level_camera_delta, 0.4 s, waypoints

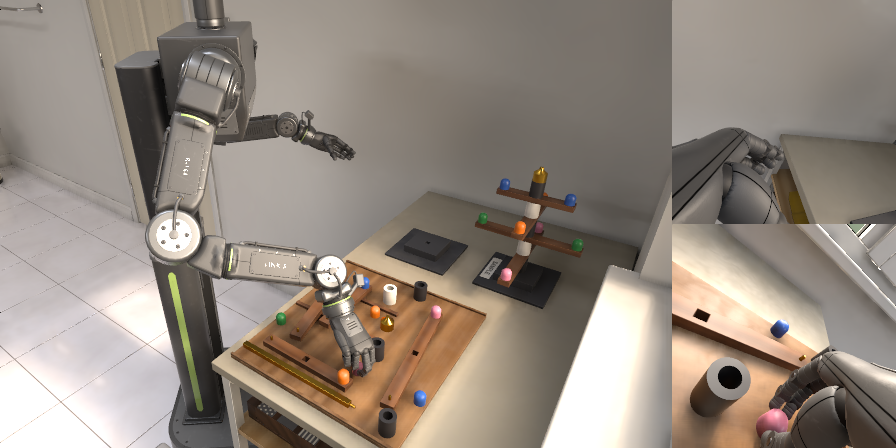R 42 713 691, 0 100 0, 57 0 -82, 17, tips 13 23 104, 20 52 105, 5 53 105, -8 34 54, -18 33 49. L 22 542 1415, 65 51 -57, -58 -15 -80, 81, tips 13 10 103, 18 -89 104, 3 -90 105, -11 -90 102, -24 -88 86. Base. Camera 742, 0 49 87, 100 1 0

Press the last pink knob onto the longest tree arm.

R505491492500500500485t501511497i499494498m500495498r500500497l501500497 L500500500
